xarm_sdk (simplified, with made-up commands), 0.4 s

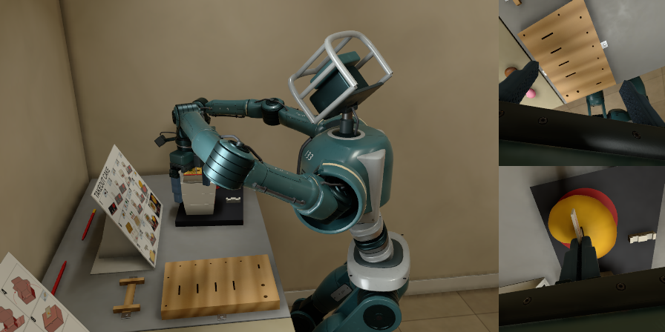R 617 -409 140, 0 1 -100, -95 -30 0, 3. L 418 187 289, 0 -1 -100, -30 -95 1, 110. Base. Camera -46 1266 836, 25 -89 -38, -96 -26 -2
right.set_servo_cartesian([617.5, -409.1, 139.7, -180.0, 0.4, -72.3])
right.set_gripper_position(19)
left.set_servo_cartesian([417.8, 187.4, 288.6, 179.7, 0.1, -17.5])
left.set_gripper_position(850)
base.move(0.0, 0.0, 0.0)

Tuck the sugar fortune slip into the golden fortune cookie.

right.set_servo_cartesian([617.5, -409.1, 135.6, -179.6, 0.8, -72.3])
right.set_gripper_position(47)
left.set_servo_cartesian([417.7, 187.7, 288.6, 179.7, 0.1, -17.5])
